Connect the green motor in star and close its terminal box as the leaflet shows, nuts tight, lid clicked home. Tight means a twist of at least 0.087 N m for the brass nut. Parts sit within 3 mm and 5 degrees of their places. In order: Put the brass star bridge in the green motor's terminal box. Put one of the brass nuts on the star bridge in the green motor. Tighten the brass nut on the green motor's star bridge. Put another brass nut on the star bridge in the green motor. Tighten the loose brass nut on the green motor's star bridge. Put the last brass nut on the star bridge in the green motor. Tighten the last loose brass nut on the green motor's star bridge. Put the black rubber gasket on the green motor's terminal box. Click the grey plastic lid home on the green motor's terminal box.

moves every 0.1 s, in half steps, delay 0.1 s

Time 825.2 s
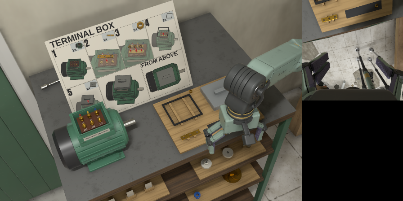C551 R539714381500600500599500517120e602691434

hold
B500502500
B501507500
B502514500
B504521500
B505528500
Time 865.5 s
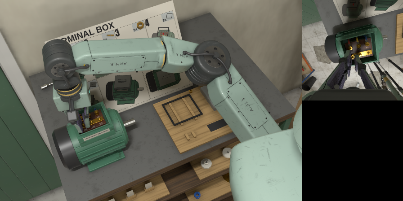C551 R437703395499600499599501516009e522669412

R501500502502502499514
R501500502502502499504
R500498500
R498498501
R500492500
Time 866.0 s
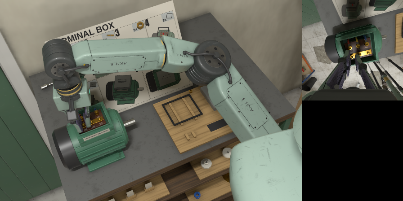C551 R437702395499600500599501515013e522668411

R500482500
R500480500
hold
R500498500
hold
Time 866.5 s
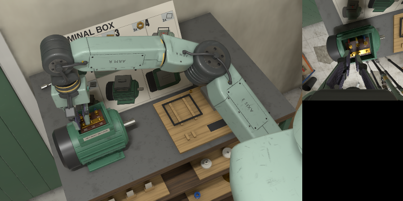C551 R437699395499600500599501515014e522667410

hold
R509498506500504500514
R520498515500508500500
R539494532500514500500
R557490544500520500500
R572486555500526500500e571496536
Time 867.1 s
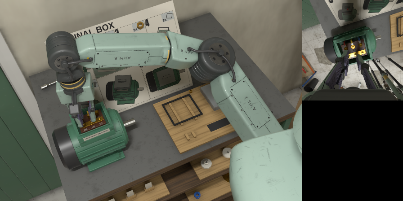C551 R443698400499600500600501507028e530666415

R582486563500530500500e572506541
R584490566499532498500
R583494564499532498500
R584504562499532498500
R584514562499532498500
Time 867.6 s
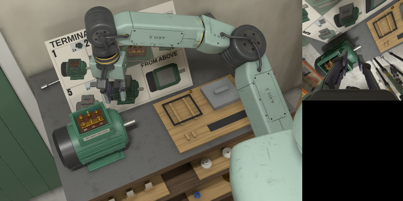C551 R467696418499600501597501476028e552666423

R578528558499532498500
R578540558501532497500
R579548555502532499500
R577552552500532500500
R574556551499530498500
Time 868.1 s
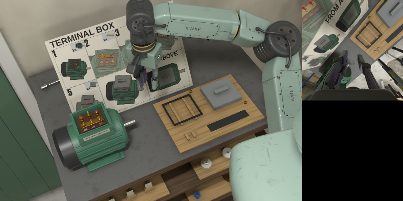C551 R486705432499600501587501451028e575671427

R574558551499530498500
R575556553500532500500
R574554551500532500500
R572554548500530500500
R564554543500528500500
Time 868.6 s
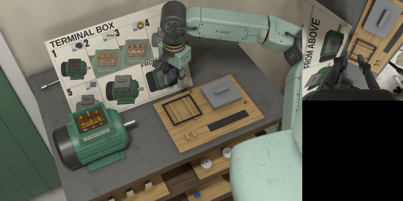C551 R506721446500600501569501428028e595679427

R545548530500522500500
R526546516501518497500
R510534508501512497500
R502522503500508500500
R500510500
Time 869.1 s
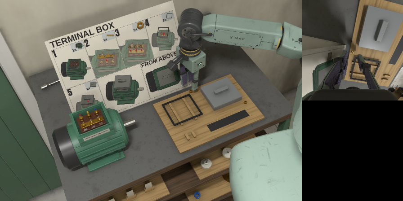C551 R515733451500600500555500416028e601683426

hold
hold
hold
hold
R500510500500500500487
R500522500
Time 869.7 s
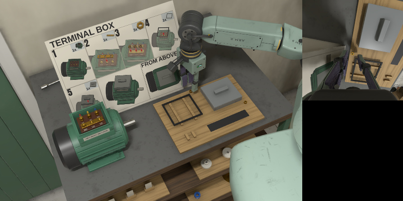C551 R515734451500600500555500416026e601683426

R500526500
R501524502
R500520500
R500516500
R500510500
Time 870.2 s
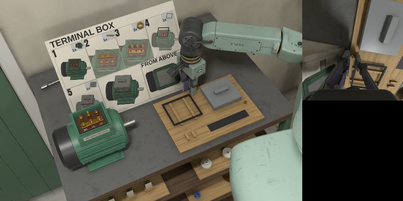C551 R515740451500600500555500416015e602686427

hold
hold
R500500500500500500492
hold
hold
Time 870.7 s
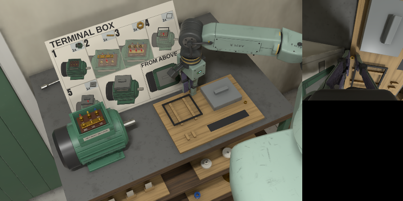C551 R515740451500600500555500416011e602686427

hold
hold
hold
R500496500500500500497
R500490500
R500482500
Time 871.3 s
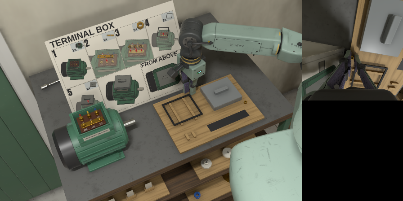C551 R515740451500600500555500416007e602686427

R500474500
R500474500
R500480500
R500488500
hold
